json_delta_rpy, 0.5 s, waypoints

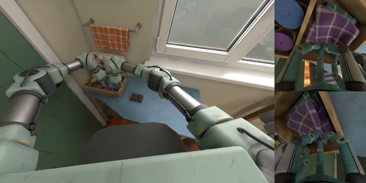R 610 121 71, 16 18 -97, -97 -16 -19, 13, tips 0 -14 147, 12 7 147, -13 7 147. L 635 194 67, 2 -22 -98, 65 -74 18, 0, tips 0 9 144, 7 -3 143, -6 -3 144. Base. Head -6 52. Camera 103 -6 623, 61 -6 -79, -10 -100 0

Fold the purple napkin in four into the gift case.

{"right": {"position": {"x": -0.1, "y": 0.2, "z": -0.1}, "grip": 0.12, "thumb": {"thumb_x": 0.0, "thumb_y": -2.8, "thumb_z": -0.1}, "index": {"index_x": 2.4, "index_y": 1.1, "index_z": -0.1}, "middle": {"middle_x": -2.4, "middle_y": 1.0, "middle_z": 0.0}}, "left": {"position": {"x": -0.1, "y": -0.2, "z": 0.0}, "grip": 0.12, "thumb": {"thumb_x": 0.0, "thumb_y": 8.0, "thumb_z": 2.7}, "index": {"index_x": 7.7, "index_y": -5.3, "index_z": 3.5}, "middle": {"middle_x": -9.0, "middle_y": -5.4, "middle_z": 3.3}}, "base": {"forward": 0.0, "left": 0.1, "turn_left": 0.0}}
